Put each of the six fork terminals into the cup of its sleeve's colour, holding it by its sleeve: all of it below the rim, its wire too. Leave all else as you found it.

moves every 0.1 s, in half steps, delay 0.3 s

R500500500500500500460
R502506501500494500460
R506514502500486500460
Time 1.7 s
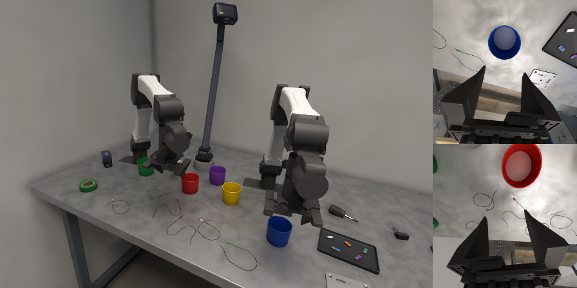C522 R473602425501600501597499474075 L555601371499600503597502474075

R508524503501478498472
R511532502501470498500
R512536503501466498500
R516538501501464498500
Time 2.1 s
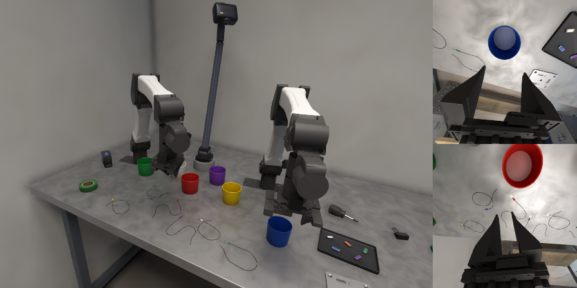C522 R474603425502600499598498482017 L554601371499600503596502474075

R514536500501462498500
R513536499499462497500
R510534499499462497500
R512536500499464497500
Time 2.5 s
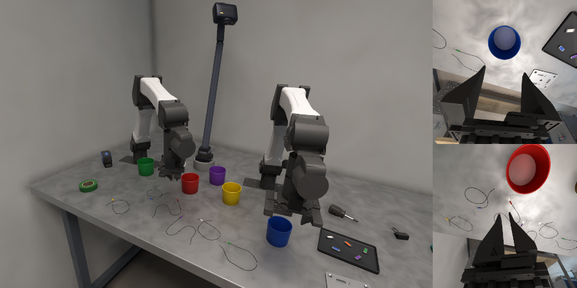C522 R476608424504600499600496505017 L554601371499600503596502474075

R512534500501468498500
R511530502501472498500
R508524503501482498500
R505518503503490499500
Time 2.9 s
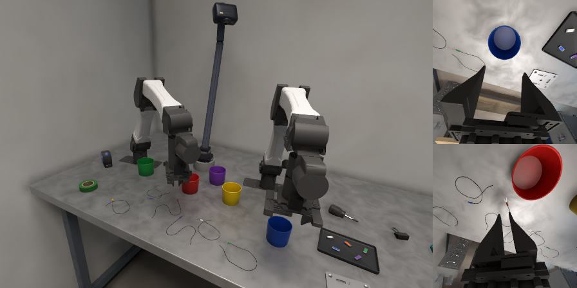C522 R478613423506600497595495529017 L554601371499600503596502474075

hold
hold
R504514505
R505532503503496499500
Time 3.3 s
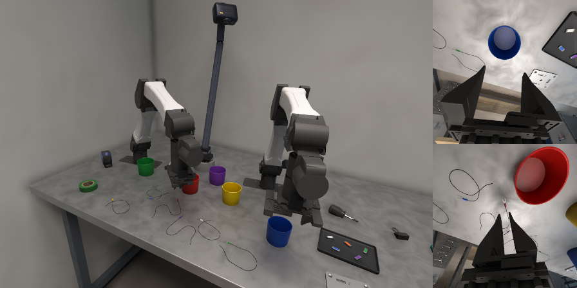C522 R479614423507600497594494534017 L554601371499600503596502474075

R508554503504494501500
R505562503
R501560506
R500550507
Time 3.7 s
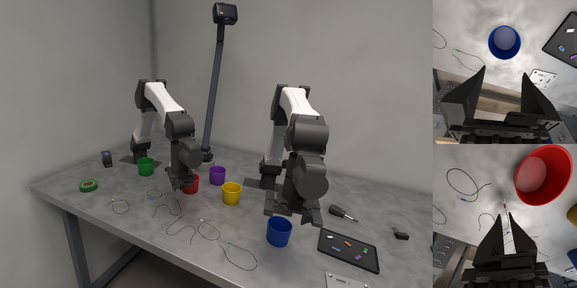C522 R479619423507600498593494535017 L554601371499600503596502474075

R500544507
R501532506
R500522507
hold
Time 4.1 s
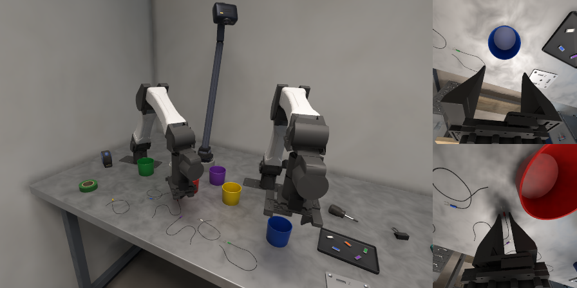C522 R479626423507600498593494535017 L554601371499600503596502474075

hold
R500520507504496501483
hold
hold
hold
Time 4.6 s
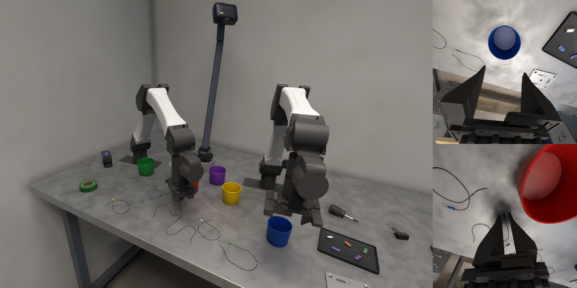C522 R479626423507600498593495536004 L554601371499600503596502474075

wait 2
R502490504503498499500
R502460504501498498500
R509426501497494498500
R514398497489490495500
R518382495479480496500
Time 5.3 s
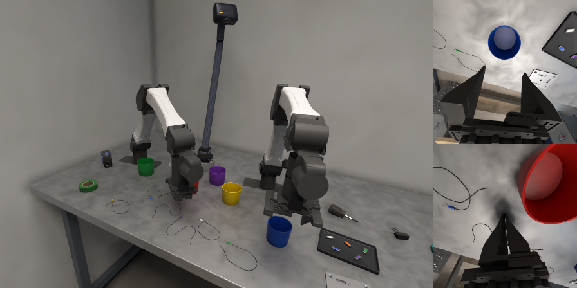C522 R479625423506600499593495536003 L554601371499600503596502474075

R514378500475472498500
R514384507474466500500
R511390512474464502500
R508394517473464504500
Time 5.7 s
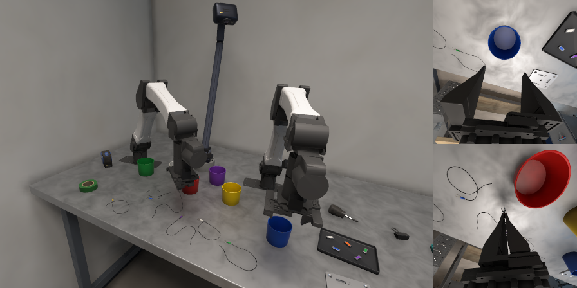C522 R480609423506600493590498544003 L554601371499600503596502474075

R506394520472464503500
R506398520471466500500
R506404520469466499500
R503408521469466499500
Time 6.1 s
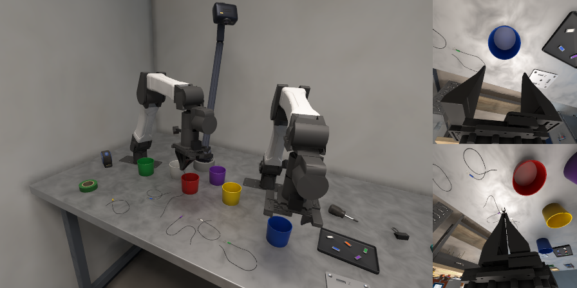C522 R483591426507598480578508563003 L554601371499600503596502474075

R502408523471466500500
R499408523470468502500
R495414526468468501500
R490428527469468504500
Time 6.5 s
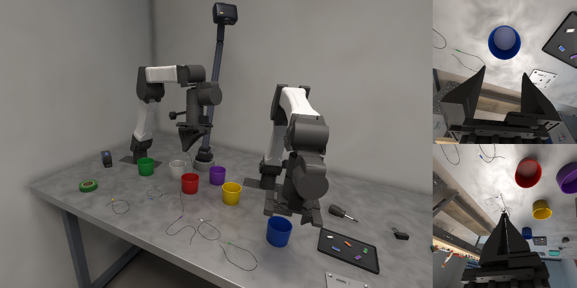C522 R484573430513592463559523577003 L554601371499600503596502474075

R488442526472468506500
R489462524476470508500
R490470522476472508500
R490476519478478507500
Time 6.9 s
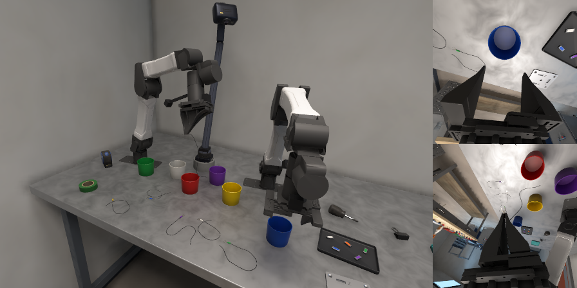C522 R484561434519585451544537582003 L554601371499600503597502474075

R492478516482482505500
R492480512486484503500
R492482509487486501500
R494486506490492501500
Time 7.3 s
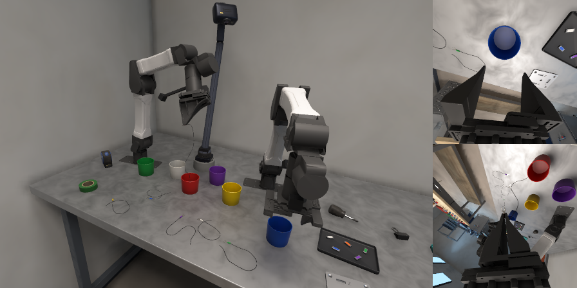C522 R482556439523579444528550582003 L554601371499600503596502474075

R498490503493494500500
R499494502
hold
hold
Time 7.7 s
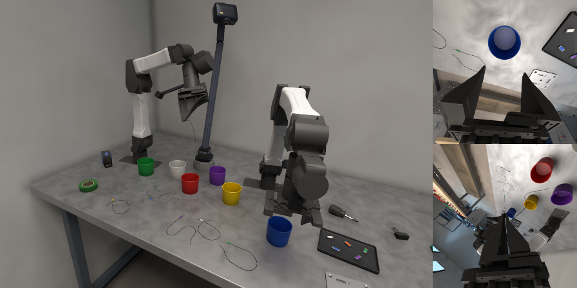C522 R481554440526576441522555580003 L554601371499600503596502474075

hold
hold
hold
hold
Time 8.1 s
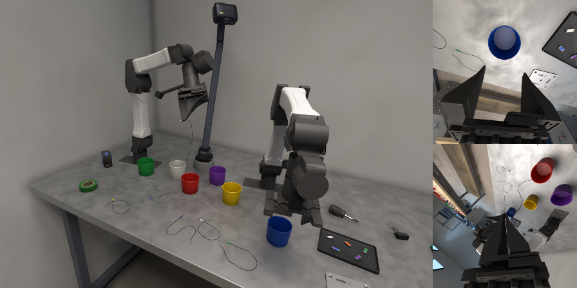C522 R481554440526576441521556580003 L554601371499600503596502474075

hold
hold
hold
hold
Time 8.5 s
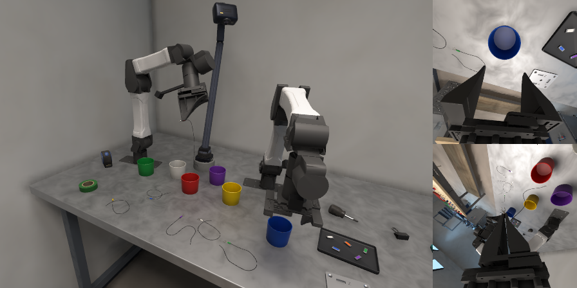C522 R481554440526576441521556580003 L554601371499600503596502474075

hold
hold
hold
hold
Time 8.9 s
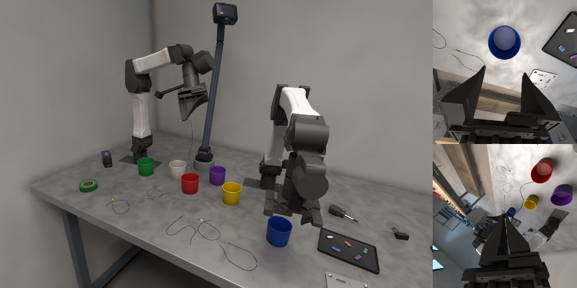C522 R481554440526576441521556580003 L554601371499600503596502474075

hold
hold
hold
hold
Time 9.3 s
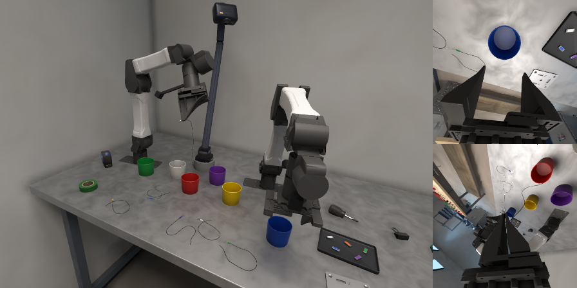C522 R481554440526576441521556580003 L554601371499600503596502474075

hold
hold
hold
hold
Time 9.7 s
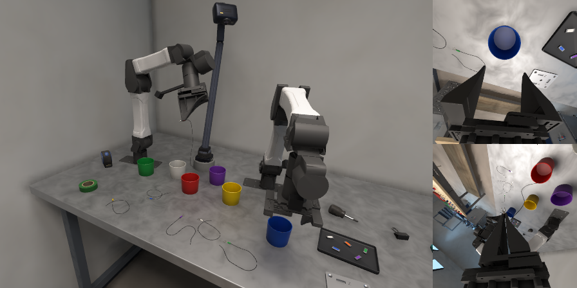C522 R481554440526576441521556580003 L554601371499600503596502474075

hold
hold
hold
hold
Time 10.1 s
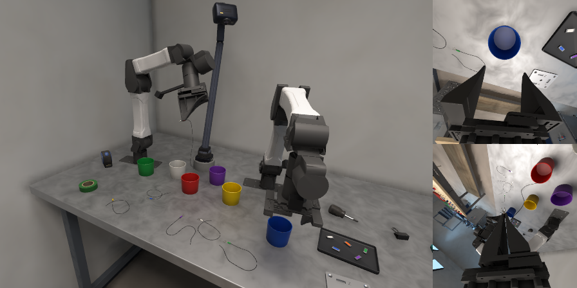C522 R481554440526576441521556580003 L554601371499600503596502474075

hold
hold
hold
hold
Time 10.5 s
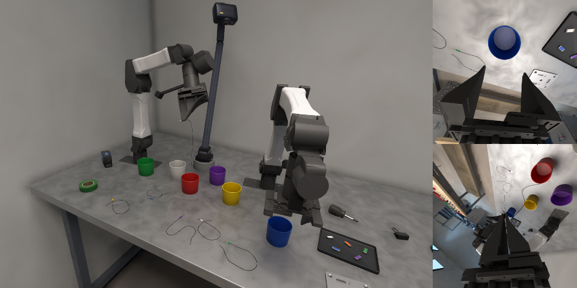C522 R481554440526576441521556580003 L554601371499600503596502474075

hold
hold
hold
hold
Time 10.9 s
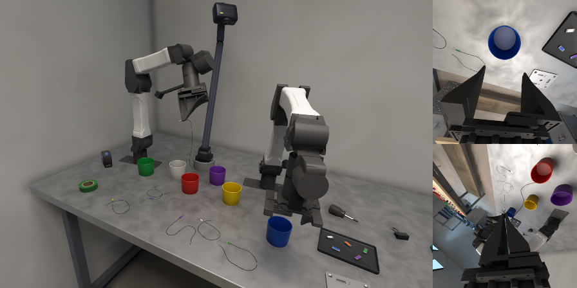C522 R481554440526576441521556580003 L554601371499600503596502474075

hold
R494500494497502501500
R490504489497504501500
R488508485498506499500
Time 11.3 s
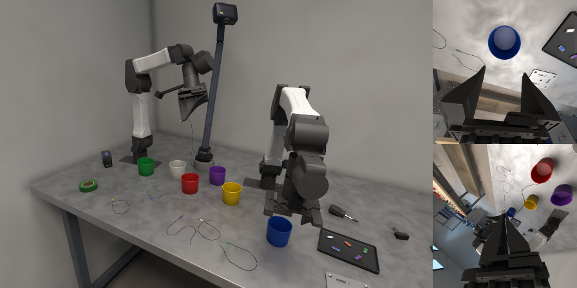C522 R481554440526576441521556580003 L554601371499600503596502474075

R484514480498508499500
R486524481
R492534487498506496500
R501542498502508494500
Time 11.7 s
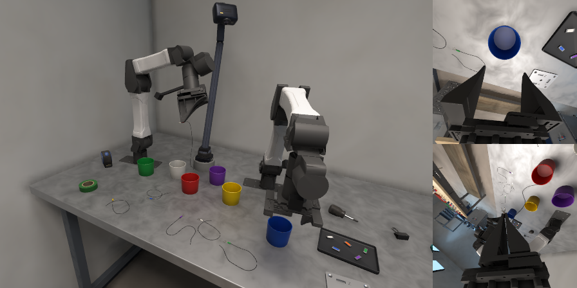C522 R479556438523576440523556580003 L554601371499600503597502474075

R510548511507510490500
R517550525514516485500
R521550540519524482500
R520548542521528483500
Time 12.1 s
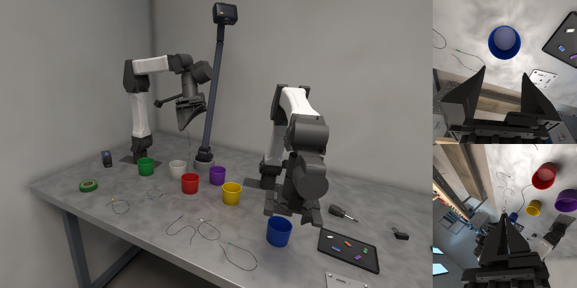C522 R480564437522577440528554579003 L554601371499600503596502474075

R510552535523530487500
R497552527522532488500
R486548524521534490500
R481542518518536490500
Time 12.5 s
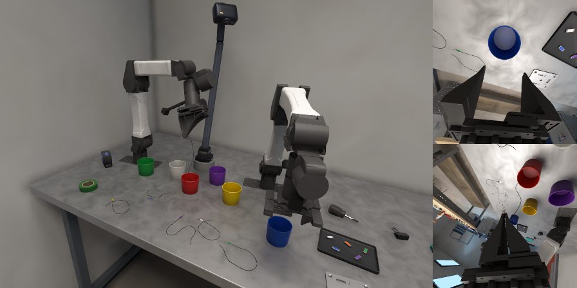C522 R482572444522581446549539578003 L554601371499600503596502474075

R480536516517538489500
R483534515515538488500
R488534514515538488500
R491534513515538488500
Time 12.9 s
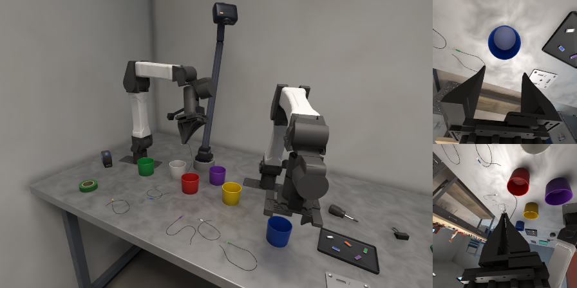C522 R480580447516586451569526568003 L554601371499600503596502474075

R495534511515538488500
R497540508514538490500
R498542503513540492500
R500544500514540493500
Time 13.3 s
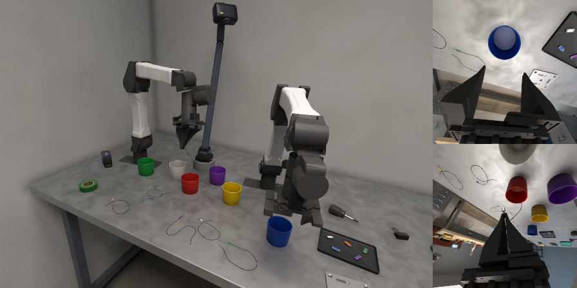C522 R479586450511589456585515551003 L554601371499600503596502474075

R503542499514540493500
R503542499512540493500
R503540499512540493500
R504540498512540493500
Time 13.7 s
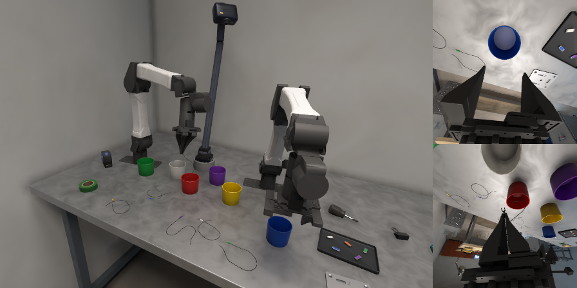C522 R479594450505592461597505525003 L554601371499600503596502474075

R503538495512540493500
R506538494511540495500
R508538491511542495500
R514536485509540494500
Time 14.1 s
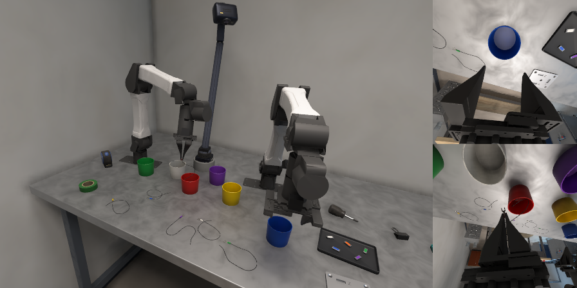C522 R479599450500594467600499499003 L554601371499600503596502474075

R520532480509540494500
R531528475508538496500
R540524469506534494500
R540526469504530493500
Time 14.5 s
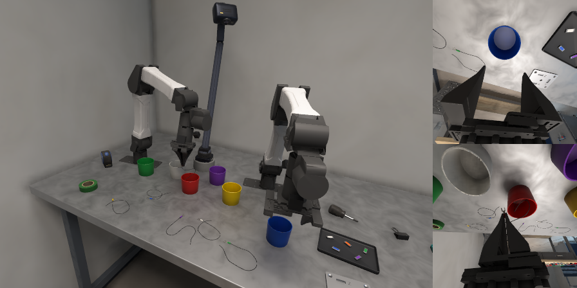C522 R482606447495596473596497473003 L554601371499600503596502474075

R531532475503526495500
R521538483504520498500
R513544487504516498500
R508542491502514497500
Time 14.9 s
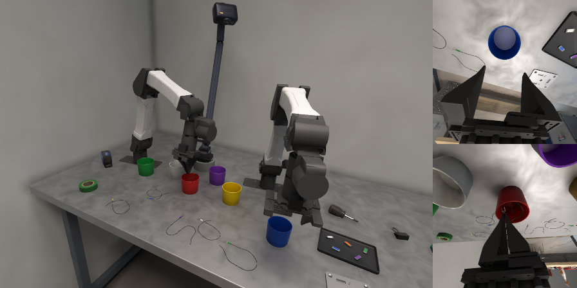C522 R487611443492597476590496456003 L554601371499600503597502474075

R501542498503512499500
R498534503
R496524502
hold
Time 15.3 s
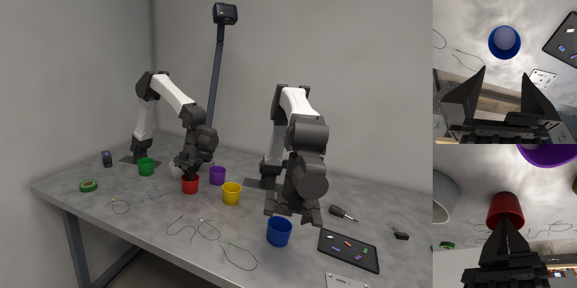C522 R489617441492597477587495450003 L554601371499600503596502474075

hold
R498512503504502501510
R498510503
R497492501
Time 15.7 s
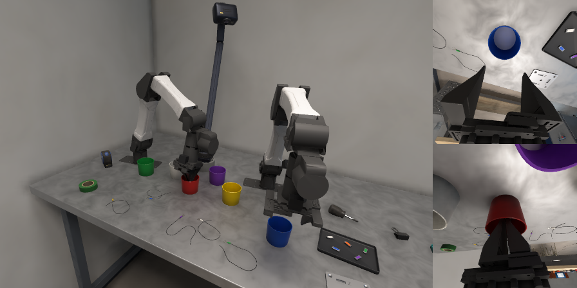C522 R489618441491597478586496449003 L554601371499600503596502474075

R498472499502502501500
R501448491498502499500
R505434482497502498500
R505436463494502498500
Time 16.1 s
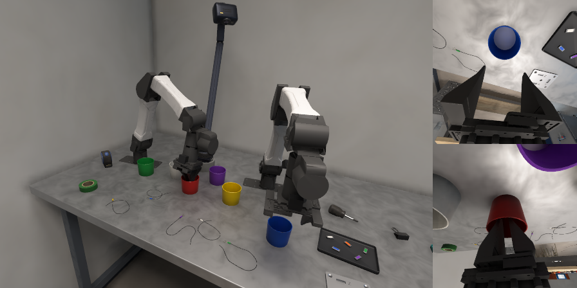C522 R488617442490597479586498449013 L554601371499600503596502474075

R504446443490504501500
R502476420488504504500
R500506405488506507500
R495526394488506507500
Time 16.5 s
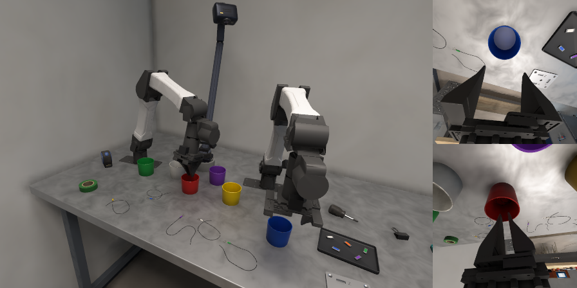C522 R489606436491597476585495448013 L554601371499600503596502474075

R493532390487506506500
R489532392485506505500
R488530399485506505500
R487524415489506505500
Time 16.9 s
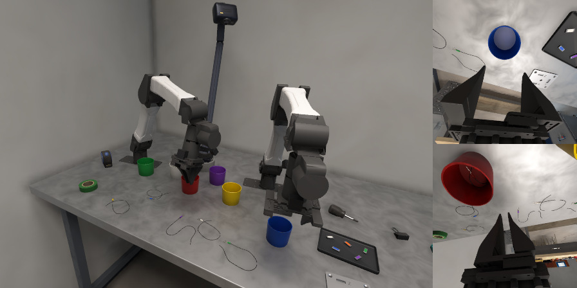C522 R489609417487594469583493445013 L554601371499600503596502474075

R488518435492504504500
R491512458
hold
hold
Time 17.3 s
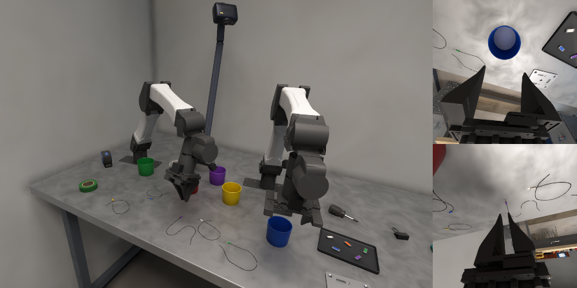C522 R486613401483591462581491442013 L554601371499600503596502474075

hold
R494528487499498502504
R489550483501494503500
R485564490
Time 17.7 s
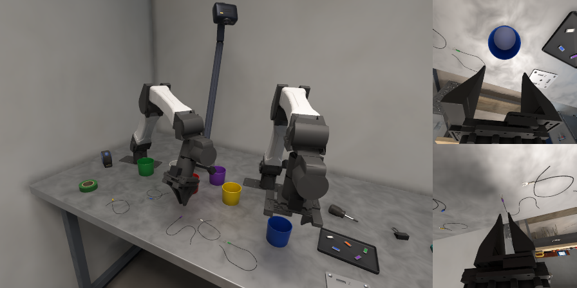C522 R486613400483591462581491442013 L554601371499600503596502474075

R485564497
R488558504505498503500
R491550506
R494538506
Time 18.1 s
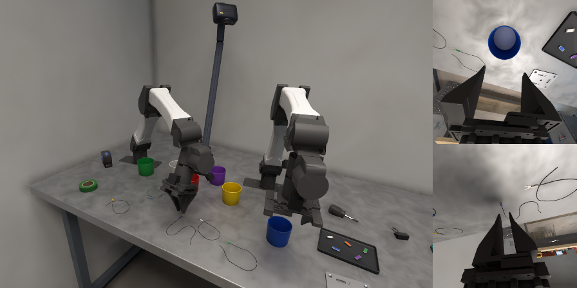C522 R485621398484590461582491444017 L554601371499600503596502474075

hold
hold
R495524504503498502483
hold
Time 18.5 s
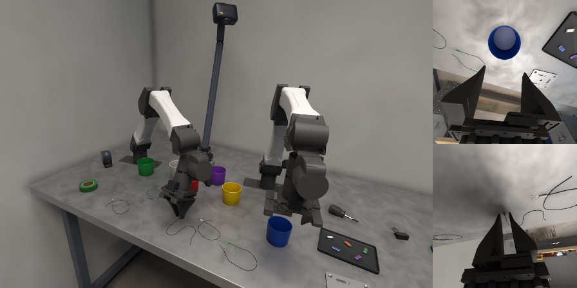C522 R484624398483591461582491444017 L554601371499600503596502474075

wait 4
R501496506503500499500
R503466509501500498500
R510432514501496498500
R523402515497490493500
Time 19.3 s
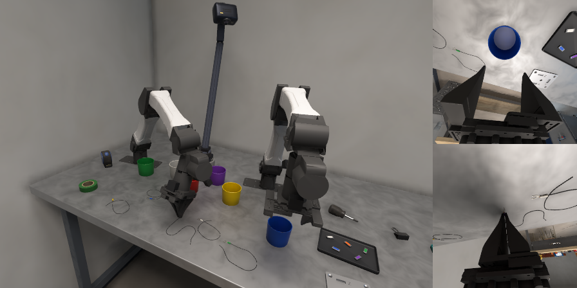C522 R484624399483591461583492445003 L554601371499600503596502474075

R542384520494478487500
R550382530495468485500
R550394540499462487500
R547408545501458491500
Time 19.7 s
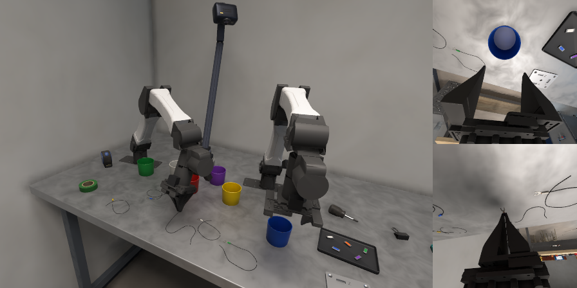C522 R485616402484592463585494448003 L554601371499600503596502474075

R542414549500458493500
R539414550500456493500
R534412554498456492500
R529412555497456491500
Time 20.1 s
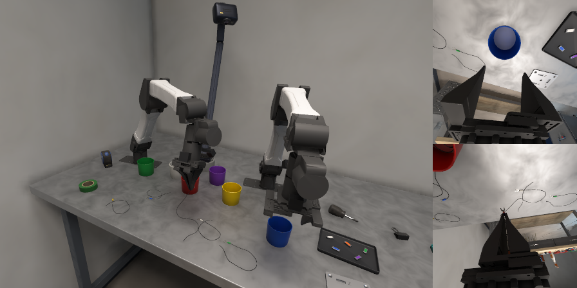C522 R495597410501592462596488473003 L554601371499600503596502474075

R523418556495458489500
R524422554495458489500
R523426553495458489500
R521428555493458488500
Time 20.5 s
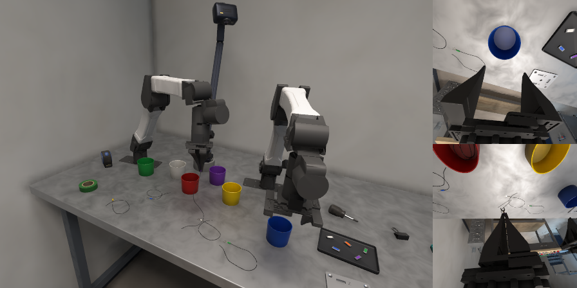C522 R501584420515592464599485501003 L554601371499600503597502474075

R516430556492458487500
R513428556490458489500
R511428555490458489500
R512430558490458489500
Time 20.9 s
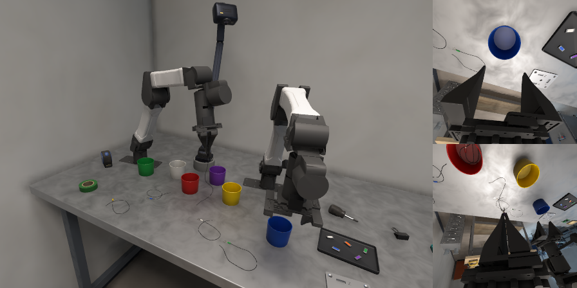C522 R506574429529590467594480528003 L554601371499600503597502474075

R509438559490458489500
R506442559490458489500
R504450560490458489500
R502458559490458489500
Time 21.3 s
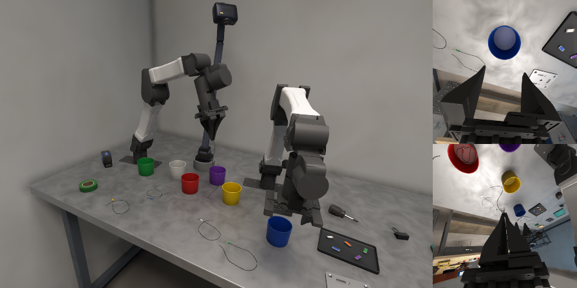C522 R508565437541587471584477550003 L554601371499600503596502474075

R499466559489458491500
R499472557489458491500
R499476557491458492500
R498476554491460492500
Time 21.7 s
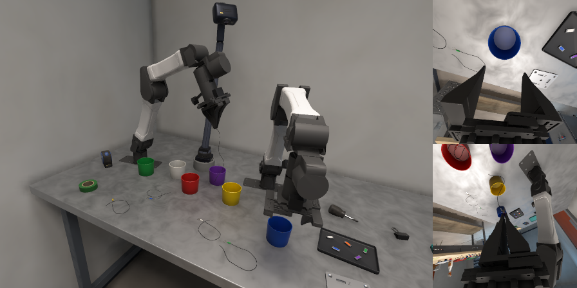C522 R510558448552583479566476572003 L554601371499600503596502474075

R498478551489462491500
R497478548489466491500
R496480543491470492500
R497480537493474493500
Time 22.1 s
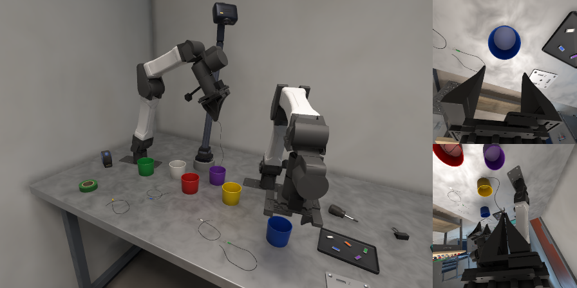C522 R509554457560579489544479587003 L554601371499600503596502474075

R497484529494478494500
R496488524494482494500
R495490518496488495500
R496490514498492496500
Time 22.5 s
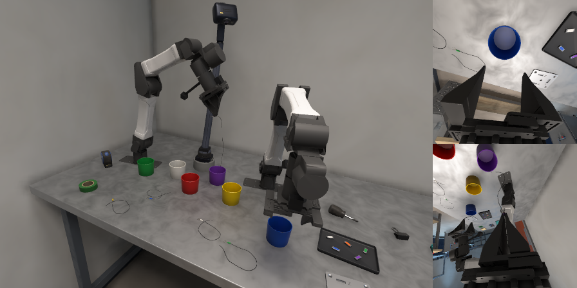C522 R509551465564576497525483595003 L554601371499600503596502474075

hold
hold
hold
hold
